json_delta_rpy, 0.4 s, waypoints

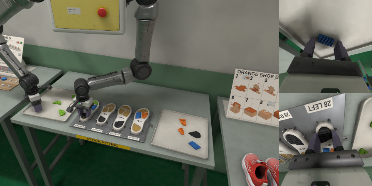R -47 75 48, 0 1 -100, 26 97 1, 36. L 23 380 25, 0 0 -100, -78 -63 0, 57. Base. Camera -895 -210 767, 83 -2 -55, 1 -100 5

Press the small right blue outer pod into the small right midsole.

{"right": {"position": {"x": 0.3, "y": 0.1, "z": -11.0}, "grip": 0.25}, "left": {"position": {"x": 0.1, "y": -0.1, "z": -4.6}, "grip": 0.31}, "base": {"forward": 0.0, "left": -0.1, "turn_left": 0.0}}
